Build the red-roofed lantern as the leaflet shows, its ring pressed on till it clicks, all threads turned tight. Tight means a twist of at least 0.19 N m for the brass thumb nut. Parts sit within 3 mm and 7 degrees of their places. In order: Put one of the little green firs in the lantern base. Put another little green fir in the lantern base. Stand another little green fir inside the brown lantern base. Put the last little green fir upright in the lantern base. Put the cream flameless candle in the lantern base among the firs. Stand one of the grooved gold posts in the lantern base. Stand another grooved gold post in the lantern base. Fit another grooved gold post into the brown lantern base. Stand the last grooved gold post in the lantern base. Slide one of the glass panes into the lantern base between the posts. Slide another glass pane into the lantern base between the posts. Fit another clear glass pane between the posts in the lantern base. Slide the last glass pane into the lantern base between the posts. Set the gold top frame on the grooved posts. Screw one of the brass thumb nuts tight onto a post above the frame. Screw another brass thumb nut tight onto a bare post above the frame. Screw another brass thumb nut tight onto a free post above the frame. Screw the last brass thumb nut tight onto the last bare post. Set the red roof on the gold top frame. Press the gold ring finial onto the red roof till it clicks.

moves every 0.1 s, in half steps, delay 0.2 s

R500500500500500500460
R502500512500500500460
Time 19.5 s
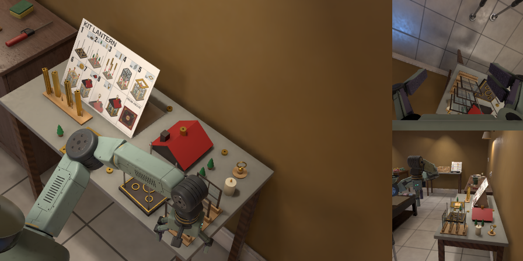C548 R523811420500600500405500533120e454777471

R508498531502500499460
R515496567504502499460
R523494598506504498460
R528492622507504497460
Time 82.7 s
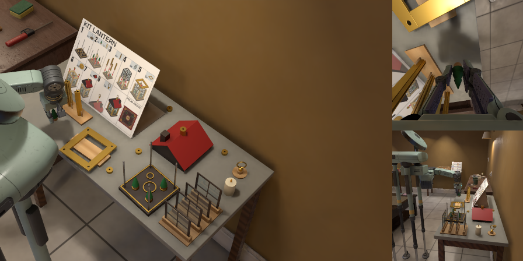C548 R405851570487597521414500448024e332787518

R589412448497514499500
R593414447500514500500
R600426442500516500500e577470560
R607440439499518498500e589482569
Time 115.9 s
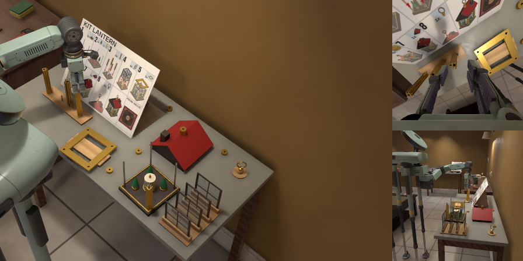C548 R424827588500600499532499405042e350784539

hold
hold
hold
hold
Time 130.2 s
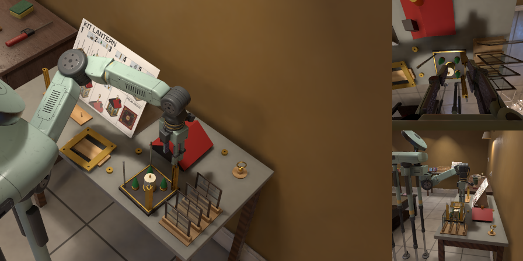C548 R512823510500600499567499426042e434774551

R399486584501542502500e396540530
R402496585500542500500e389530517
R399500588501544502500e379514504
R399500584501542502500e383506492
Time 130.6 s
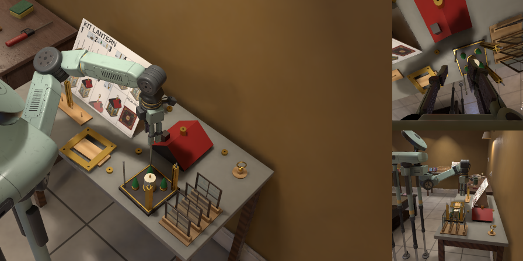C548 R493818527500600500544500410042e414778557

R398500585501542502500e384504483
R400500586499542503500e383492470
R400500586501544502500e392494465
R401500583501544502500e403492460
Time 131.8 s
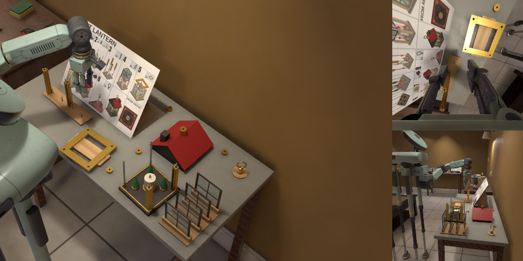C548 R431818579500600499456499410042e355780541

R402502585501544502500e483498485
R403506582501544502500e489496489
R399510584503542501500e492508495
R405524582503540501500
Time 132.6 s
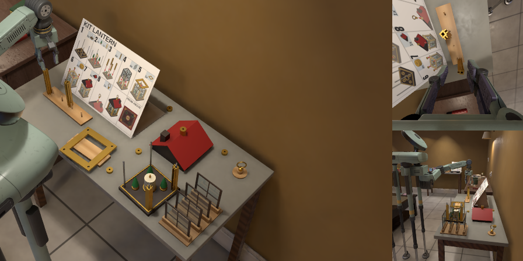C548 R392824612500600499414500448042e348785537

R494530511
R501520502
hold
hold
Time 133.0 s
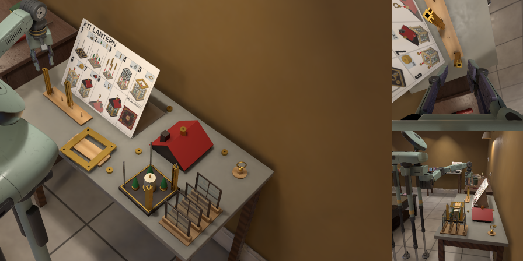C548 R387830617500600500411500455042e348789538

R500500500500502500500
R501500502
R501500502500500500500
hold
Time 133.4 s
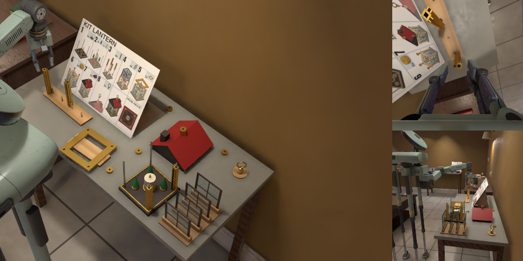C548 R387831617500600500410500456042e348790538

hold
R499516498500500500488
R501532497500502500500
R501546497
R502548499500504500500
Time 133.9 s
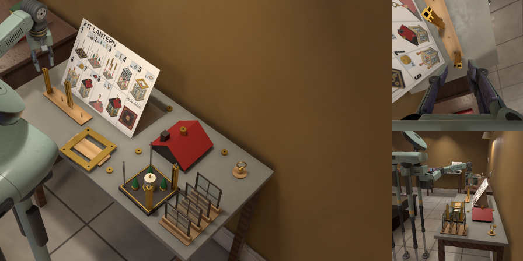C548 R388832617500600500410500456042e347790538

R499542498
R500528500
R500512500
R500504500
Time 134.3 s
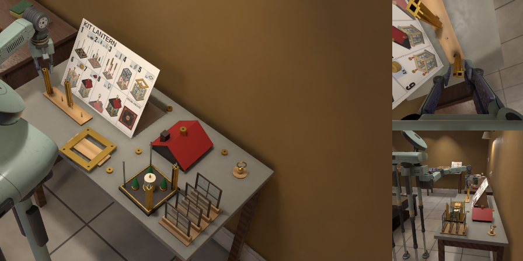C548 R388841616500600500409500457030e346795538

hold
R500500500500500500482
hold
hold
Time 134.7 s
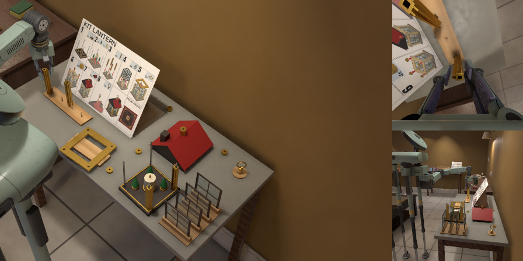C548 R388843616500600500410500457030e346795538

hold
hold
hold
hold
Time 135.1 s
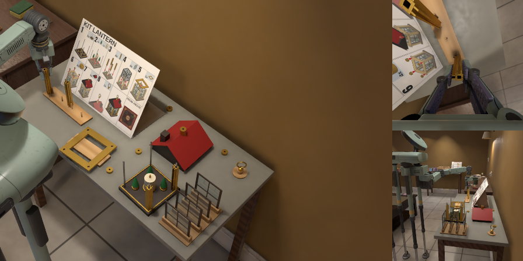C548 R388843616500600500410500457020e346795538

R500500500500500500490
hold
hold
hold
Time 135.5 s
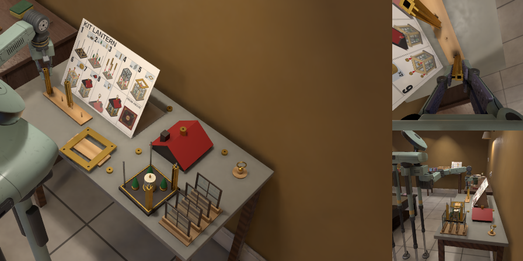C548 R388843616500600500410500457019e346795538

hold
R500482500
R501464497
R505452490
R511454479500498500500
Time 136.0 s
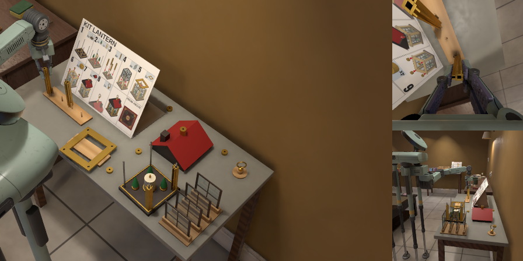C548 R388840617500600500410500457019e346795538

R524460452499496498500e484456470
R537470424499494498500e475452458
R547472400500492500500
R556470388498490501500
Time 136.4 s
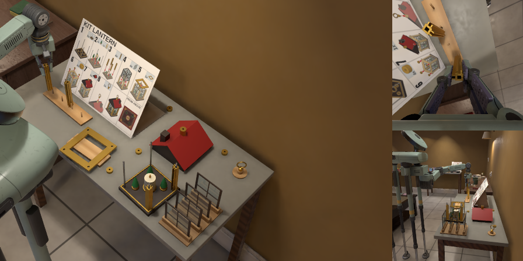C548 R391832610500600500410500456019e345789535

R555468387497490499500
R557468386497490499500
R556468384497490499500
R557468388497492499500e492478475
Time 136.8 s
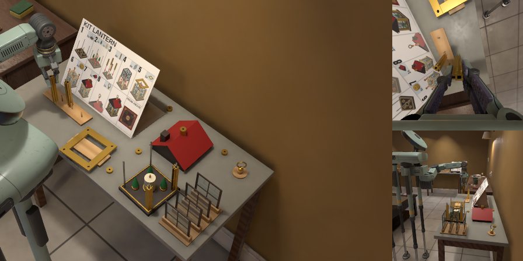C548 R402826587500600501413500450019e339781526

R562468388497492499500e498480484
R566468389497490499500
R572466393497490499500e516470502
R578466397497490499500e526486529
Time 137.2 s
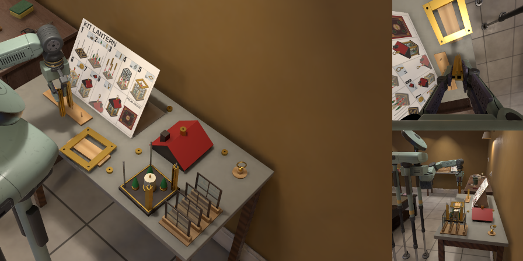C548 R414819564499600501417500445019e337776520

R583466404497492499500e540492547
R586466411497492499500e553494561
R592464415499490498500e571486567
R598464415499490498500e586474568
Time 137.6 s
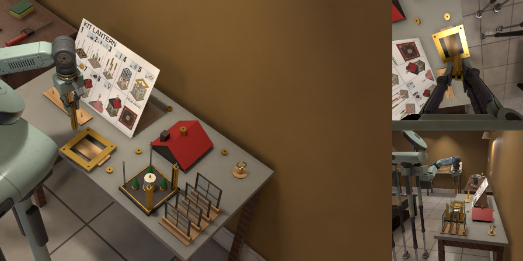C548 R429813544499600501421500439019e342772524

R599464417499490498500e597462557
R599464419497492499500e615476565
R599464419499492498500e628486566
R598466421499492498500e635484555
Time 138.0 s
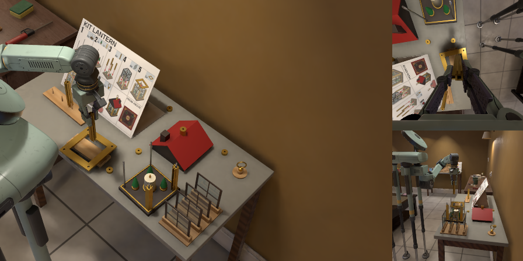C548 R448805527499600501425500434019e359766536

R590468427499490498500e634488542
R581472432499492498500e630500536
R560484451499494498500e596504521
R541498467e564506512
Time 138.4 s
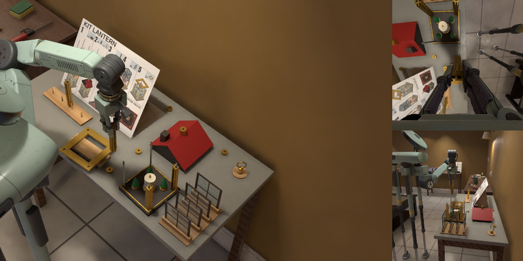C548 R467799511499600501429500429019e386762547

R520512484e535518514
R506520493e520526518
R500516500e507520512
R500506500
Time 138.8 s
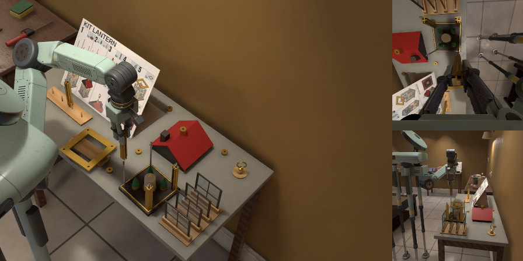C548 R475799505500600500431500428019e402764550

hold
hold
hold
hold
hold
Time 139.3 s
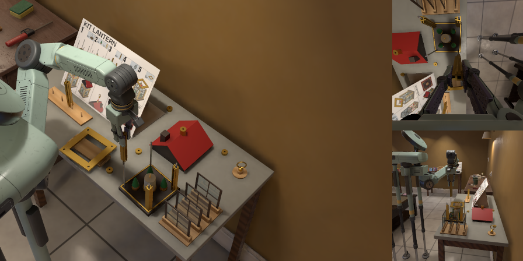C548 R475800505500600500431500428019e403766552

R500502500
R500506500
R500508500
R500510500
R500510500
R500512500
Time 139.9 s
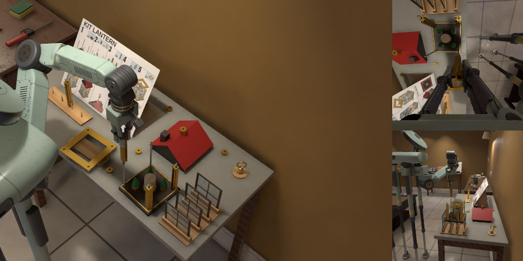C548 R475802505500600500431500428019e403767552

R500510500
R500510500
R500510500
R500512500
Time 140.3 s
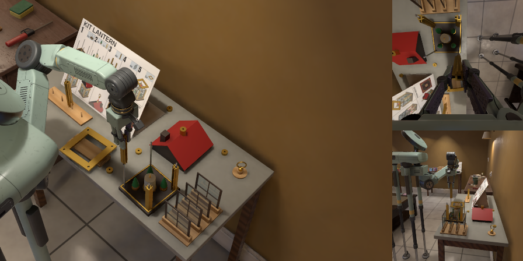C548 R475804505500600500431500428019e403768553

R500512500
R500512500
R500510500
R500508500
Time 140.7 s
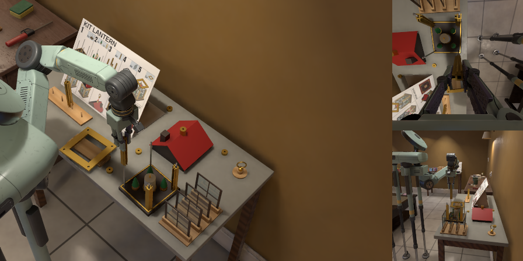C548 R475806505500600500431500428019e403769553

R500506500
hold
hold
hold
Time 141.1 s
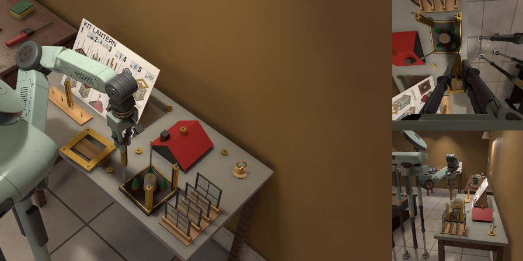C548 R475808505500600500431500428019e402769554

R500516500
R500534500500498500500
R500550500
R500556500
R500568500
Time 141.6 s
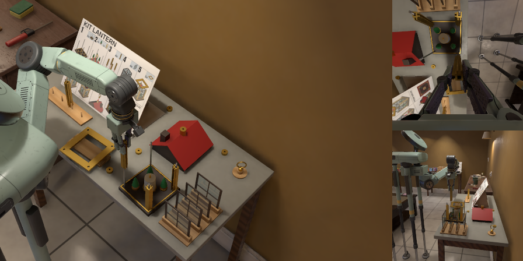C548 R475812504500600500431500428019e402771554

R501578502
R501584502
R500580500
R501564502
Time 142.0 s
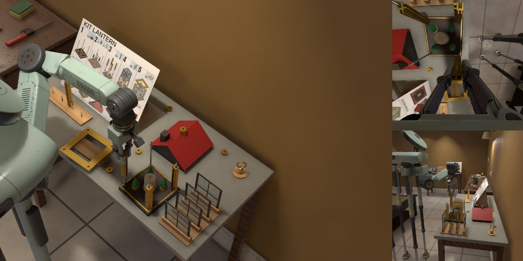C548 R475825504500600500431500427019e402776556

R501544502
R501526502
R501518502
hold
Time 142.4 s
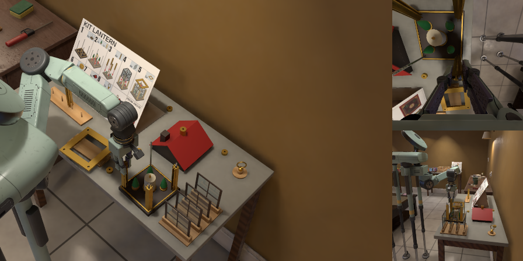C548 R475839504500600500431500427019e402781558

R501502502
hold
hold
R501500502500500500511
hold
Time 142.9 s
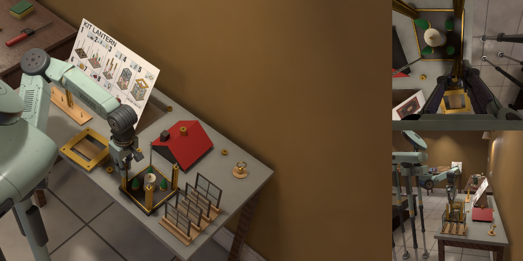C548 R475841504500600500431500427019e402782559

hold
hold
hold
hold
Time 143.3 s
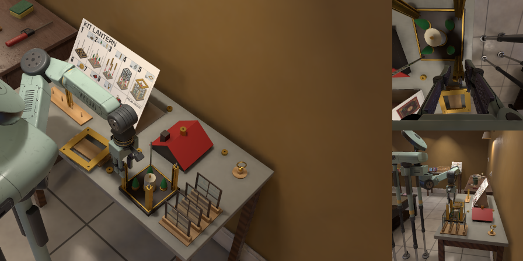C548 R475841505500600500431500427030e402782559

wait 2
R500482500
R500460500
R500438500
R497428503500500500514
R488440518500502500500
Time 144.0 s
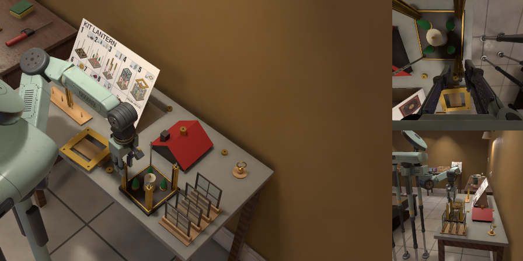C548 R475837505500600500431500427030e402781558

R476462537500504500500
R457476566500506500500
R440482590499508503500
R431484604501510502500e384518476
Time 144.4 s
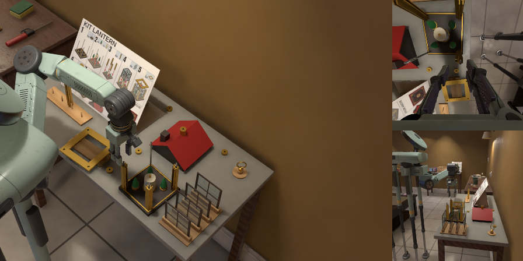C548 R472826508501600500430501428042e397778557

R430484606500510500500e377486453
R427484605501510502500e391490452
R426488608501510502500e406492451
R430494606503510501500e421492451
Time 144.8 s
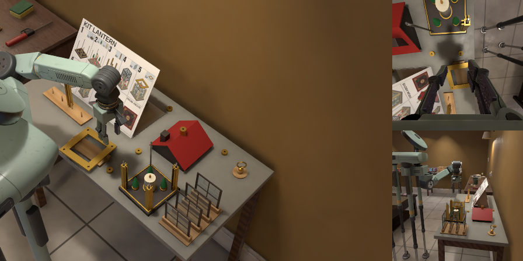C548 R460822528501600500426500433044e375782553

R428496609503510501500e431484449
R428500607503510501500e447502463
R430506608500510500500e456494463
R430512608500510500500e466500472
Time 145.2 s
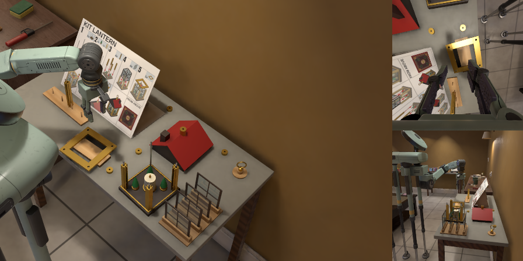C548 R445820550500600499421500438044e357781543

R428514609503510501500
R431516604503510501500e484514491
R432520606503510501500e489498489
R433520605503508501500e496498495
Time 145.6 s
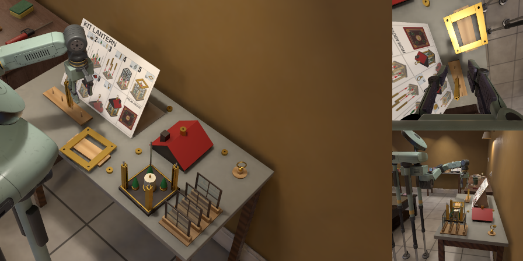C548 R430822572500600499417500444044e350782537

R437518597503508501500e502508506
R452518574501506502500
R466518552503506501500
R486522529
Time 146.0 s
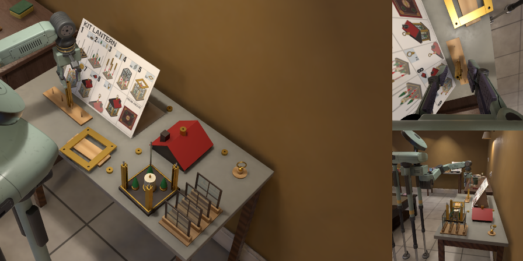C548 R416825593500600499414500450044e348783537

R496526512
R501518504500500500500
hold
hold
